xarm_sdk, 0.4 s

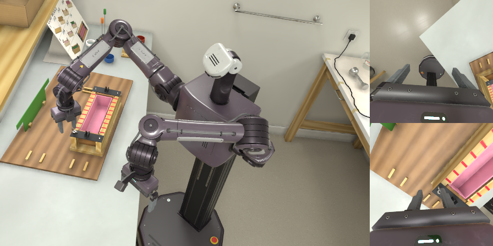R 411 -472 150, 0 0 -100, -99 17 0, 45. L 511 53 327, 0 0 -100, 0 -100 0, 110. Base. Camera 990 458 1280, -61 -38 -69, -65 74 17
right.set_servo_cartesian([410.5, -472.3, 150.0, 180.0, -0.1, -99.9])
right.set_gripper_position(349)
left.set_servo_cartesian([510.8, 52.7, 327.0, -179.9, 0.2, 0.0])
left.set_gripper_position(850)
base.move(0.0, 0.0, 0.0)

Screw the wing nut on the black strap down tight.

right.set_servo_cartesian([388.6, -458.6, 127.6, 179.9, 0.0, -100.0])
left.set_servo_cartesian([509.4, 51.8, 327.6, -179.9, 0.0, 0.0])
base.move(0.0, 0.2, 0.0)
